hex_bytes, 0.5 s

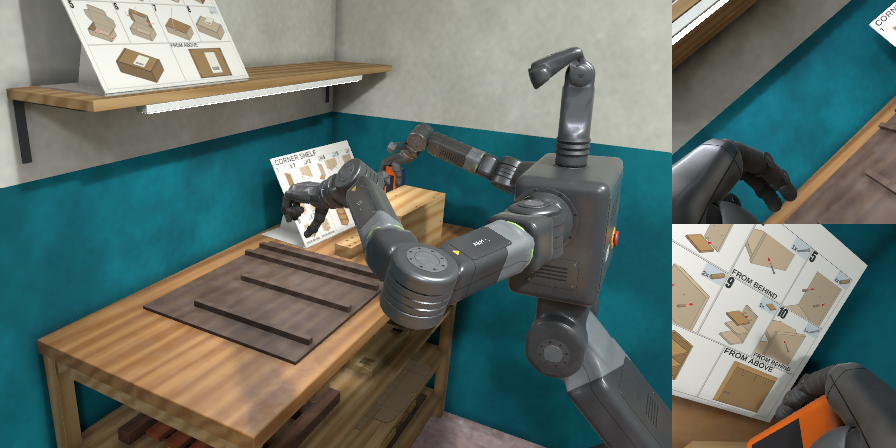R 203 532 1899, -3 100 7, -57 -8 82, 53, tips 13 12 124, 21 79 125, 4 82 125, -12 82 122, -28 83 110. L -62 417 1162, -30 91 30, 64 42 -64, 38, tips 15 -20 124, 24 -73 125, 6 -73 125, -10 -40 66, -21 -39 60. Base. Camera 689, 1 34 94, 100 -3 0

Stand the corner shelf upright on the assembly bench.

7FD8146F780080080075B8008008008008008007FE7F47FF80080080080080080080080080080080080099A800800800800800800800800800800800800800800800800800800
